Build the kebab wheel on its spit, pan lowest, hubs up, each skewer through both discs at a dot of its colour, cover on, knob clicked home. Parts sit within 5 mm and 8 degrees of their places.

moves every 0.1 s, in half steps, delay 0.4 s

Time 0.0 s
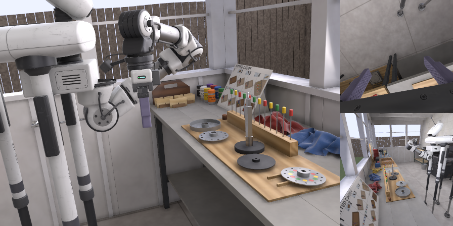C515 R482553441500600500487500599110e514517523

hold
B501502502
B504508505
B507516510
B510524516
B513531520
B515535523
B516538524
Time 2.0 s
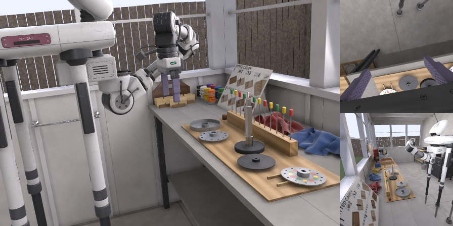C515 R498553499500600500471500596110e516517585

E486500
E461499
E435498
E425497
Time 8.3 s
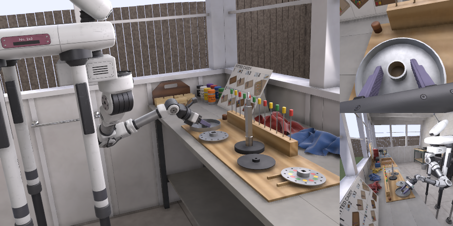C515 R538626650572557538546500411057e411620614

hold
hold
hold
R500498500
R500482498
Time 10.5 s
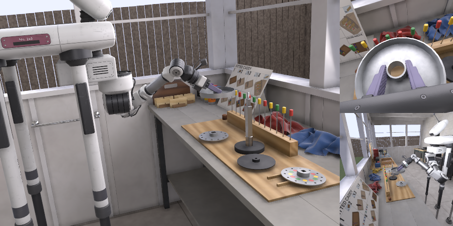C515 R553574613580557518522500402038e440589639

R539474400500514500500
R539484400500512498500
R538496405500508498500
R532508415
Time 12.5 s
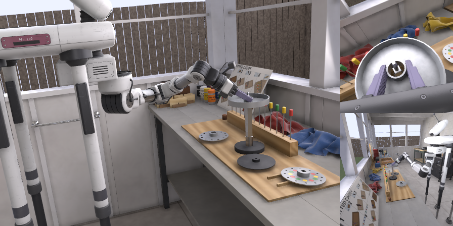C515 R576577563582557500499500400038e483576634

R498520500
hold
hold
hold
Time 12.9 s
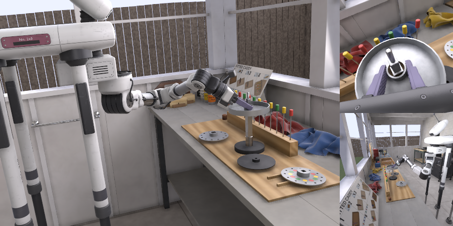C515 R576585563582557499499500400038e480582634

hold
R500516500
R500534500e490514500
R498556500
R498574500502500500500
R498580498
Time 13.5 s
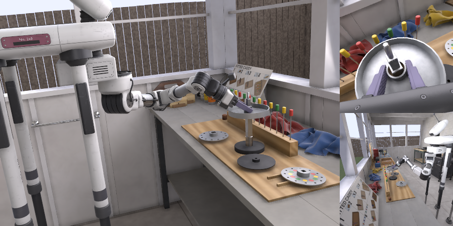C515 R576587563582557499499500400038e479584633

R498576500
R498564500
R500554500e480526496
R500548500e485520495
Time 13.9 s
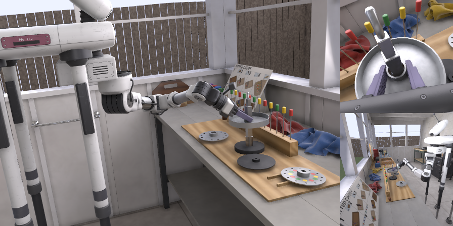C515 R576599563582557499499500400038e476590633

R498546500e485522495
R498536500
R500526500500500500520
R500512500
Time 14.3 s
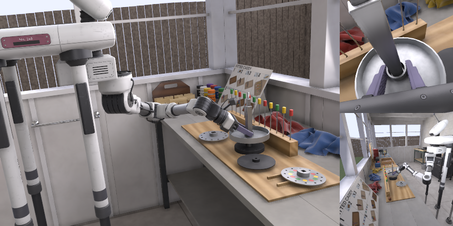C515 R576613563582557500499501400038e472598631

hold
R500502500
hold
R500500500
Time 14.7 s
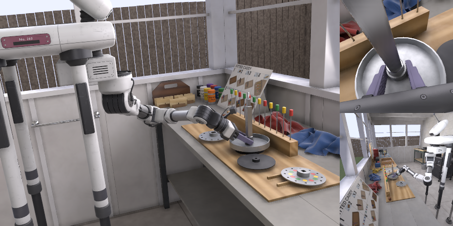C515 R576622563582557500499501400039e469603630

hold
hold
hold
R486490501500500500504
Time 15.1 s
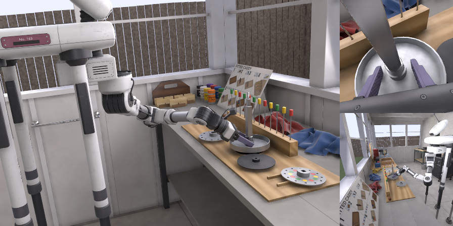C515 R576622563582557500499501400058e469603630

R467478504
R452462517
R444454536
R449458564e416458533
R457464586500500502500e400450532
R458472596499500504500e389448526
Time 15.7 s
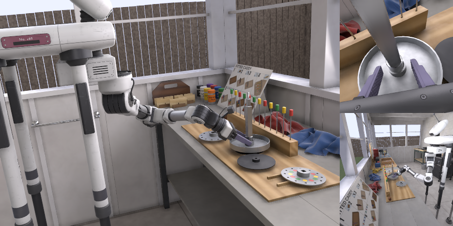C515 R573620563582557500499501400058e467602631

R454480595499500506500e387448517
R446484592501502506500e385444507
R437486586501502506500e381444496
R433488575499500504500e385450484
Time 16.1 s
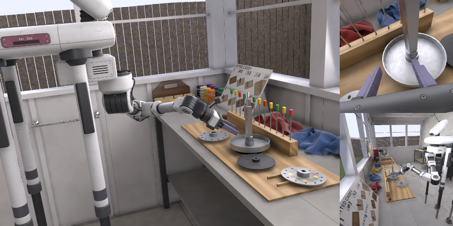C515 R562611576582557500499501400062e449594637

R435490563e395462474
R456494540501500496500
R477496522500500492500
R494498509499500494500
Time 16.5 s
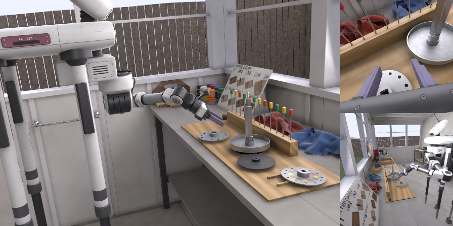C515 R550607596580560499498500400062e424583639

R500500502
hold
hold
hold
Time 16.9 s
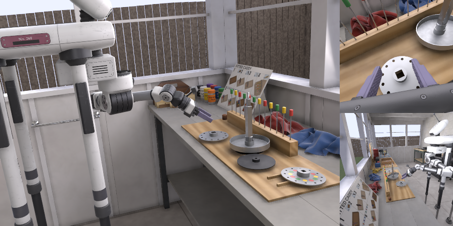C515 R540605606581558499499500400062e406579634

hold
hold
R500500498
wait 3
R504516501500502500497
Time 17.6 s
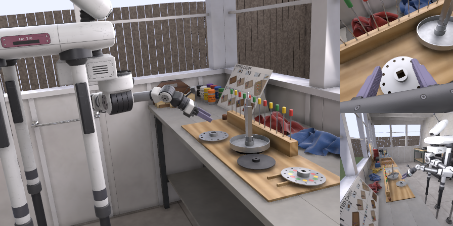C515 R540605606582558499499500400062e406580633

R510534500500504500497
R516548499500504500500
R516556501500506500500
R512554500
R506546501
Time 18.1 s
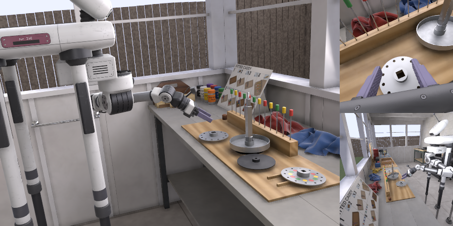C515 R540608606582558498497500400060e407582633

R504536501e501522494
R502530500e501514496
R500518500
hold
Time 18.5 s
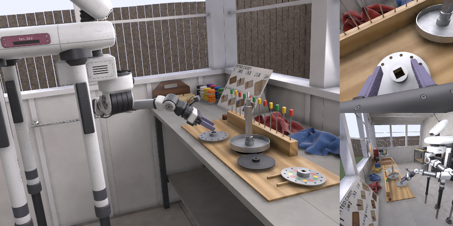C515 R543618606582557495494500400059e408587632

hold
R500500500500500500471
hold
hold
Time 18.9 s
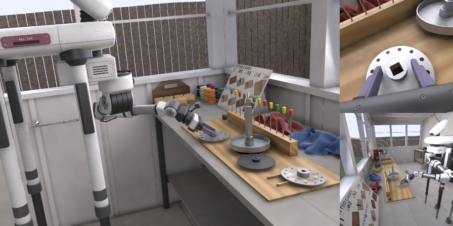C515 R544624606582557495494500400059e408591631

hold
hold
hold
R500496500
R500482500
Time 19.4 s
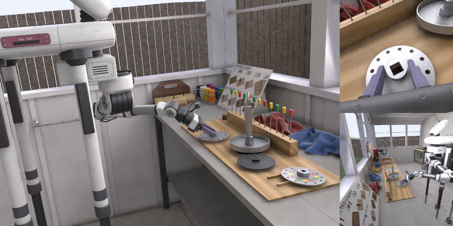C515 R544624606582557495494500400040e408591631

R500462498
R503438493
R508416487e520454522
R514402482e532444526
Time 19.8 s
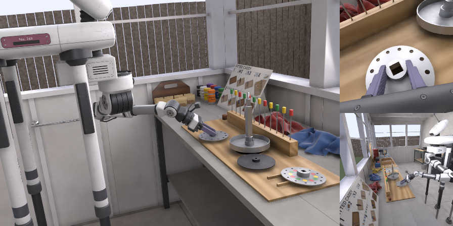C515 R544624606582558495494500400039e408591631

R517398477500498498500e540442526
R521400473
R524400468500498500500
R527402464
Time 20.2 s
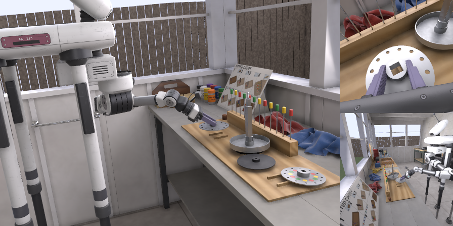C515 R545609604582558495494500400039e411584634

R530406461500498498500
R533408455500498498500
R538412450e580422505
R543420443500498500500
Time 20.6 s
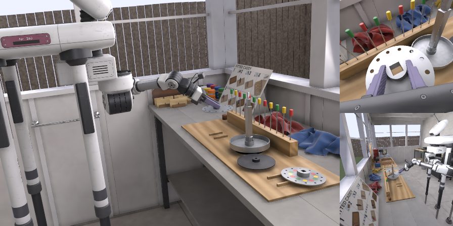C515 R550586598581558497496500400039e421570640

R546428438
R552446428500498498500
R557466423500498498500
R557496425
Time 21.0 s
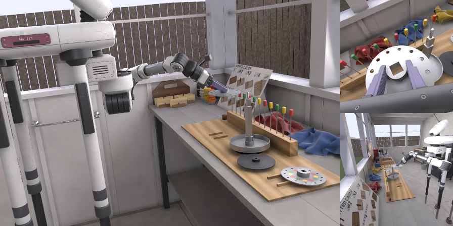C515 R559565586582558498498500400039e443551643

R549520432
R535532454
R519530475
R506516489
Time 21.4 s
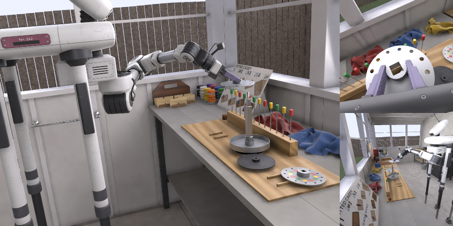C515 R569557572582557499499500400039e460541639

hold
R500502500
hold
R500502502
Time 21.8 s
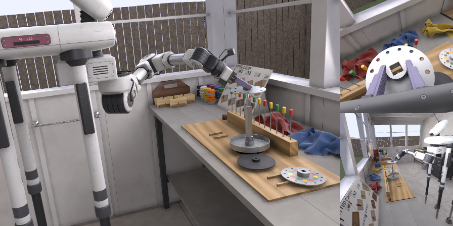C515 R576563563582557499499500400039e474540635

R498512502
R498524500
R500536500498500500500
R500542500e499520506
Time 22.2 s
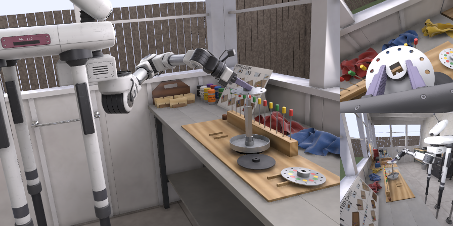C515 R576564563582557499499500400039e475540635

R500546502e502518502
R500544500
R498536500
R498526500
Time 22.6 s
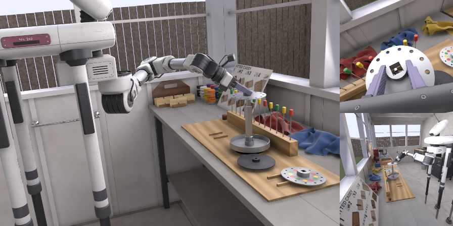C515 R576570563582557499499500400039e475543636

R500520500
R500518500
hold
R498504498
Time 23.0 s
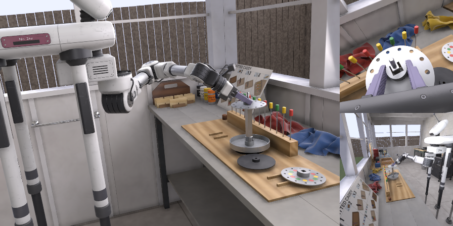C515 R576579563582557499499499400039e475548637

hold
hold
R498516498
R500536498
